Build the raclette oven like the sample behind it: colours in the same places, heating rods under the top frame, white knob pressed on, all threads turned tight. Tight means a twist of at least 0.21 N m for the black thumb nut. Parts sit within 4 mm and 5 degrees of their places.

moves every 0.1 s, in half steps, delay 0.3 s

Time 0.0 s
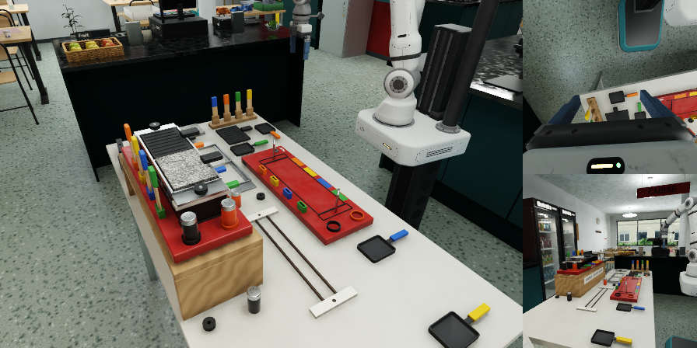C534 R543602629500600500538500408110e617511584

hold
R500494500
R500480500e500482500
R500462500e500464500
R500450500e502452500
R500448500e502454498
R500450500e502456500
R500460500e498458500
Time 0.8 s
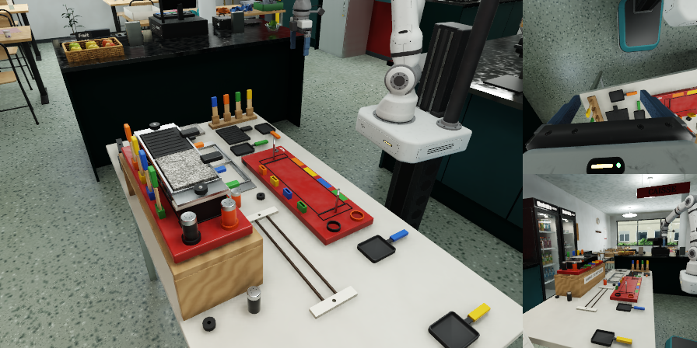C534 R543595629500600500538500408110e617505583

R500478500e496466502
hold
hold
hold
hold
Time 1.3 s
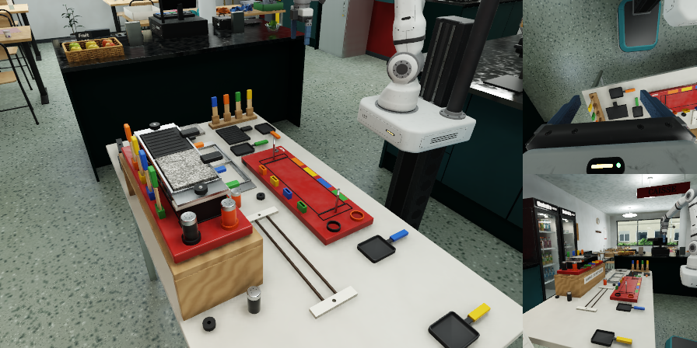C534 R542587629500600500538500408110e617496584

R484512457500498500460
R466528414500498500460
R456536388500498500460
R457534390500498500460
R459534394500498500461
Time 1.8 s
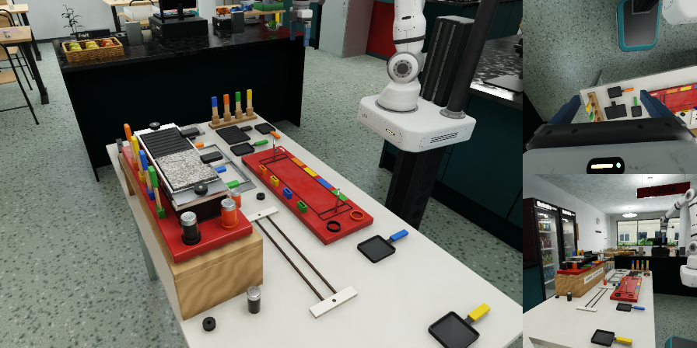C534 R539590620500600500539500408101e616496582

R459534392498498500500
R457534390498498500500
R455534390498496502500
R457534392
R457534390
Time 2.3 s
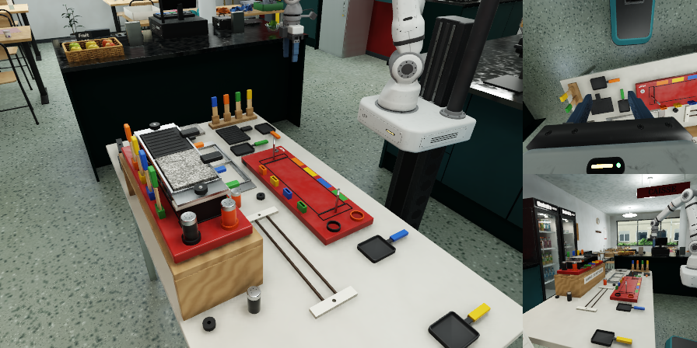C534 R529599592501600501541500409056e610498577

R457536390500498500500
R457536390
R457534392498496500500
R457534392
R457534392
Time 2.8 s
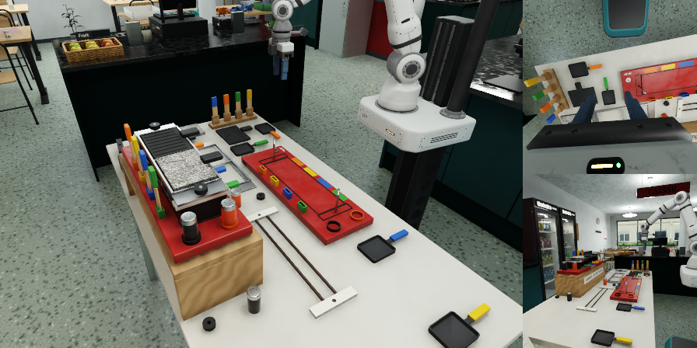C534 R518608565500600501543501410053e598502570

R457536392498498500500
R459534392498496500500
R459534392
R459534392500498502500
R457534392500498502500
